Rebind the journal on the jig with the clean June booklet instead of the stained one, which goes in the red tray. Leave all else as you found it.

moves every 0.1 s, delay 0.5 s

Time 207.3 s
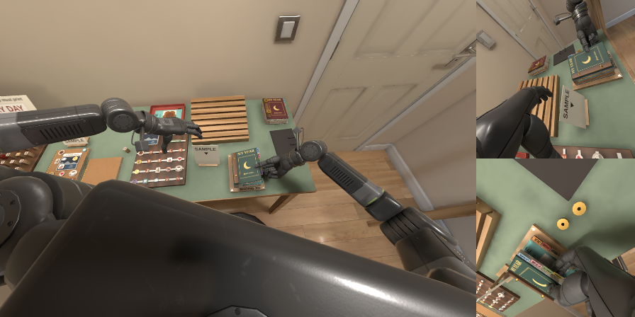C562 R515648315402520493520598504013t515536623i523564625m506564624r490543556l478542551e601604251 L444626329501600500413501451096t515523616i522383617m504383619r487382615l472387596e365551274 E517562

R509501495501500489500t500491501i500507500m500506501r500498506l501498505
R508503496500500490500m500504501r500499503l501499503
R506505498500500491500i500502500r500497504l501499506
R504507500501500494500i500499500r500498504
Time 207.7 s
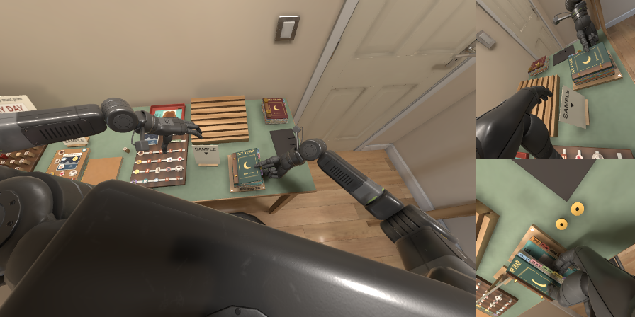C562 R516647314403525493524597503017t515535624i523567625m506566624r490543556l478542551e601603252 L444626329501600500413501451096t515523616i522383617m504383619r487382615l472387596e365551274 E517562

R503509500501500496500i500496500m500498499l500499504
R504508500500500497500i500495500m501497499l500500502
R507505500500500497500r500501502
R512501500i500497500m500497499
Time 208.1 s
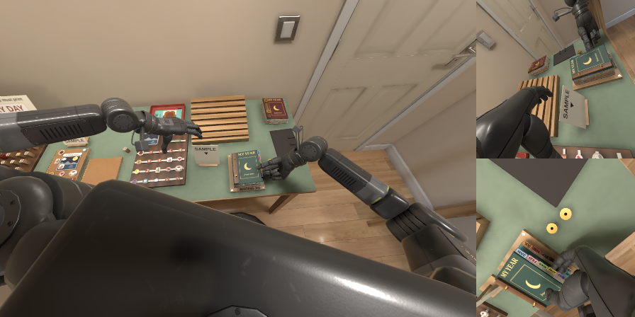C562 R519649313408539493538592503034t515526624i523574625m506575626r490541561l478540555e603601253 L444626329501600500413501451096t515523616i522383617m504383619r487382615l472387596e365551274 E517562

R515494500
R515483501m499497500
R514477501
R513478500
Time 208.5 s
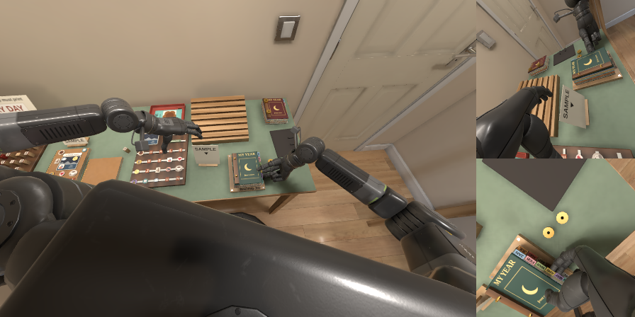C562 R521652313411545494545589504033t515525624i523572625m506575626r490539565l478539559e602601254 L444626329501600500413501451096t515523616i522383617m504383619r487382615l472387596e365551274 E517562

R509484500m500499500e508490501
R504492500
hold
hold
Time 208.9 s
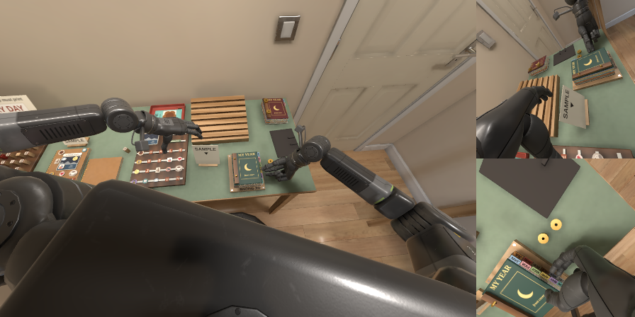C562 R526650313412547494546588504031t515525624i523569625m506572625r490540566l478539560e605599253 L444626329501600500413501451096t515523616i522383617m504383619r487382615l472387596e365551274 E517562

hold
Rt500498500i500502500m500499500
Rt500491502i499511502m500492496
Rt500478502i496524502m499481479
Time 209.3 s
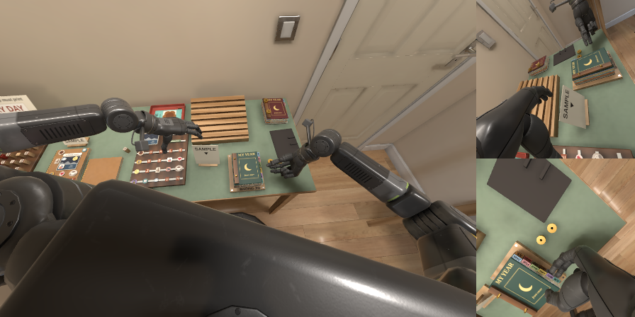C562 R529644313412547494547588504030t515525624i523569625m506570625r490540566l478539560e608595253 L444626329501600500413501451096t515523616i522383617m504383619r487382615l472387596e365551274 E517562

Rt500470500i495531499m500475460
Rt500473497i494524496m501484459
Ri495513496m501494476
Rm500499491
Rt501497499m500500495
hold
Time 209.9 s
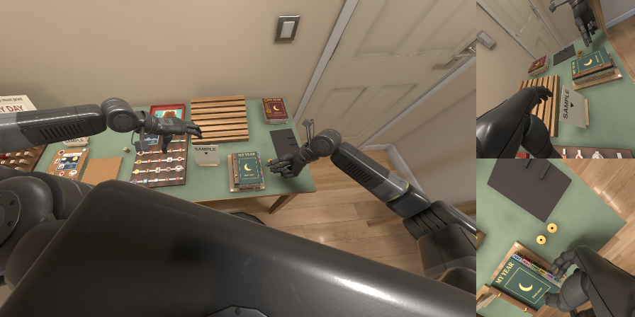C562 R529644313412547494546588504040t515515626i522581628m505559618r490540566l478539560e608595253 L444626329501600500413501451096t515523616i522383617m504383619r487382615l472387596e365551274 E517562

hold
hold
R500499501504494500500t500505501i500499500
R497498504509487501500t500512501i500493501
